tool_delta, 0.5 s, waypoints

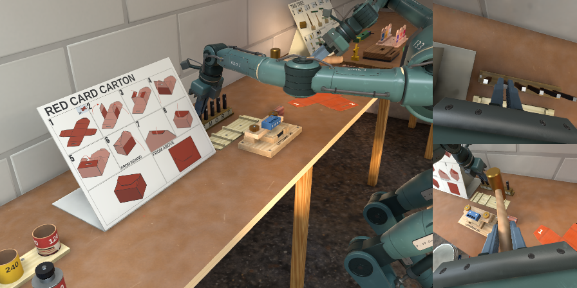R 287 414 1327, -74 67 3, 3 -1 100, 23. L -76 536 1255, -30 93 22, 58 -1 81, 8. Base. Camera 613, -2 47 88, 100 4 0

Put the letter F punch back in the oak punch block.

R502500498500503500477 L499500499500500500514
